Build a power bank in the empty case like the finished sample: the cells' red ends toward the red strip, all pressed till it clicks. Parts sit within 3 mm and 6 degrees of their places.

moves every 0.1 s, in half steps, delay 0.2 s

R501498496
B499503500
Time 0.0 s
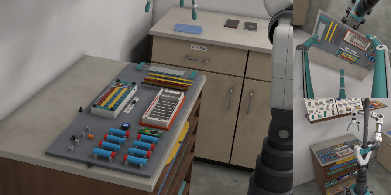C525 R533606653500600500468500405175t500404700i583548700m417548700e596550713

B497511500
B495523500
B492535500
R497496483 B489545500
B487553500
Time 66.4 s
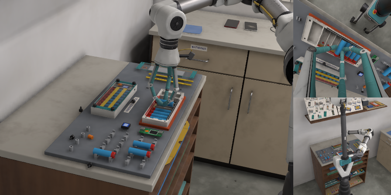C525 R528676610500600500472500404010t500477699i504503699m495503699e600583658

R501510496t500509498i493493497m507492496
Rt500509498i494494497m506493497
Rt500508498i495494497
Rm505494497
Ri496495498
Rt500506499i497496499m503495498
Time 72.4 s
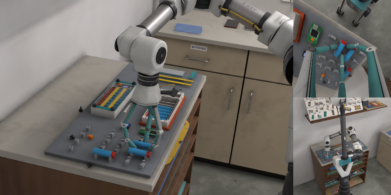C525 R511681546500600500472500404036t500476700i521512699m479512700e552580620

Ri496498500m505497499
Ri496497500m505497499
Rt500499500i496497500m505497500
Ri496498500
Ri496498500m504497500
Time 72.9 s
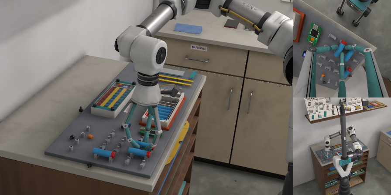C525 R511681546500600500472500404023t500477699i514508699m488507699e552580620

Ri496498500m505497499
Ri496498500m505497499
Ri496497500m505497500
Ri496497500m504497500
Rt500502500i498498499m502498499
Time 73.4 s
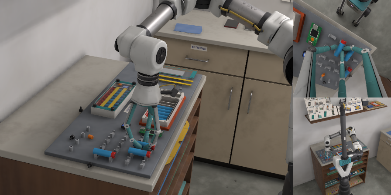C525 R511681546500600500472500404016t500476699i508505700m493505700e552580620

Rt500508498i492495496m508494495
Rt500513496i486491493m514490492
R503488500t500514496i484490493m516489492
R503468500501498501500i485490493
R505452511501484501500
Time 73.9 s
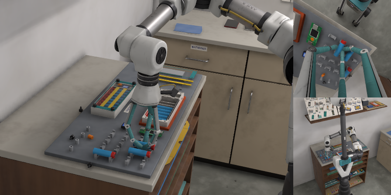C525 R511681546500600500472500404011t500477699i505504699m496504699e552580620

R509450530500460500500
R516462557500430500500
R523478581500400500500
R527490599501378499500e564526586
R529496608501366499500e572528586
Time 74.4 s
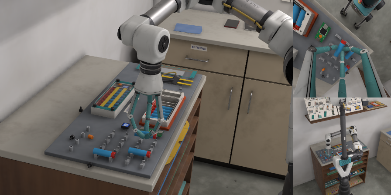C525 R513673551499600500492500400010t500477699i505503699m496503699e556577625

R531498609501362499500
R531498609503360500500
R531498609503360500500
R528496609503360500500e587532567
R529498608501360499500e588530560
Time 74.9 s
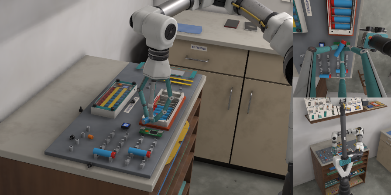C525 R519672575500600500579500438010t500477699i505503699m496503699e573584644

R529498611501360499500e591528554
R531498609501360499500i486490493m514488493e591530548
R529496611503360500500
R528498604501368501500
R527500594503380500500
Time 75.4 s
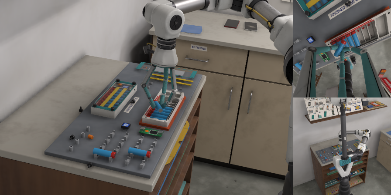C525 R525672600500600500592500538010t500477699i505503699m496503699e592590657

R520508572501406499500
R512520547501436499500
R507524521501466499500
hold
R500504500501496501500
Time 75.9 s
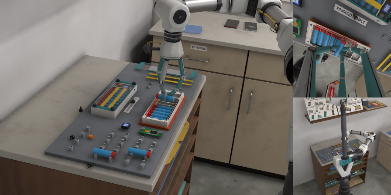C525 R531674619500600500535500594010t500477699i505503699m496503699e607596663

R500498497
hold
hold
R503504497500498500500t500511497i490491495m511490495
R503512497499498499500t500509498i492492496m509491496
R503512497t500508498i493493497m507492496
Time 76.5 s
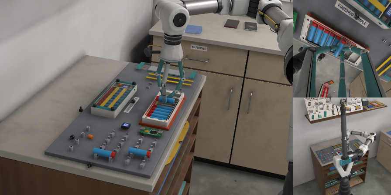C525 R531676620500600501529500596010t500477699i505503699m496503699e608597663

Rt500508498i494494497m506493496
Rt500508498i495495498m505493497
Rt500507499m505494498
Rt500507498i496496498
R501498499t500505498i497497498m503496498
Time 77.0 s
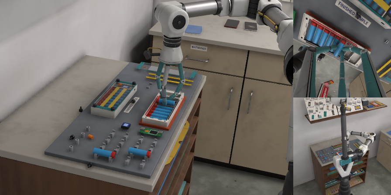C525 R531678620500600500528500596011t500476699i505503699m495503699e608598663

R501496499t500502499i499499499m501499499e507494502
Rt500499500i501500500m499500500
R500494497i501501500m499501500
R501492496499500501500t500499500i502501500m498501500
R499486493496500501500t500498500i502501500m498501500
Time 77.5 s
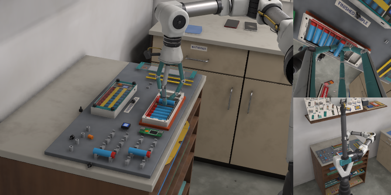C525 R531678620500600500528500596013t500475699i506503699m495503699e608597663

R499480487491500503500t500494500i507504500m493504500
R493480479483500505500t500494500i514508500m486508500
R491488470477500508500t500497500m487507500
R493498476481502507500t500501500
R497508486t500503500
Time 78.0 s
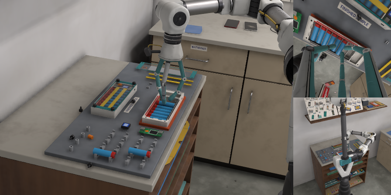C525 R530675618499600495528505596030t500469699i514508699m486508699e610597664

R500512494496500501500t500504500
R500514497t500504500
R501516499t500504500
R501518496i501501501m500501501
hold
